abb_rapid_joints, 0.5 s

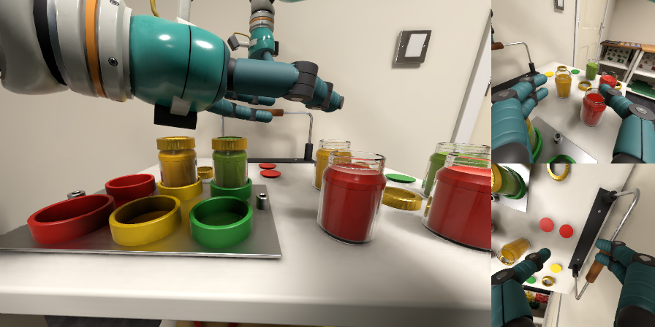R joints 134 61 -87 70 109 -98 37, 610 -213 991, 0 0 -100, 100 3 0, 66, tips 0 -42 141, 12 41 143, -12 41 143. L joints 128 52 -109 140 147 39 34, 353 -138 945, 19 -97 -16, -98 -19 -1, 78, tips 0 49 145, 12 -47 147, -12 -47 147. Torso joints 356. Base. Camera 180 -29 927, 92 -31 -25, -32 -95 0
T_ROB_R: MoveAbsJ [133.8,61.1,-86.7,70.1,108.6,-97.9,37.0], vmax, fine, tool0;
T_ROB_R: g_MoveTo 66.1;
T_ROB_R: Set_thumb [0.0,-42.3,141.5];
T_ROB_R: Set_index [11.5,40.5,142.7];
T_ROB_R: Set_middle [-11.5,41.4,142.7];
T_ROB_L: MoveAbsJ [128.1,51.6,-108.5,139.7,146.8,39.0,34.1], vmax, fine, tool0;
T_ROB_L: g_MoveTo 78.4;
T_ROB_L: Set_thumb [0.0,48.7,145.2];
T_ROB_L: Set_index [11.5,-46.9,146.8];
T_ROB_L: Set_middle [-11.5,-46.8,146.9];
Set_torso [355.8];
Set_base [0.0,0.0,0.0];

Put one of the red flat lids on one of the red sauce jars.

T_ROB_R: MoveAbsJ [134.1,61.7,-86.6,71.4,108.7,-97.9,37.7], vmax, fine, tool0;
T_ROB_R: g_MoveTo 66.0;
T_ROB_R: Set_thumb [0.0,-42.4,141.4];
T_ROB_R: Set_middle [-11.5,41.1,143.1];
T_ROB_L: MoveAbsJ [128.5,51.4,-108.7,140.3,147.3,39.8,33.6], vmax, fine, tool0;
T_ROB_L: g_MoveTo 78.7;
T_ROB_L: Set_thumb [0.0,48.4,145.2];
T_ROB_L: Set_index [11.5,-47.2,146.8];
T_ROB_L: Set_middle [-11.5,-47.6,146.9];
Set_base [-24.4,3.4,-0.3];
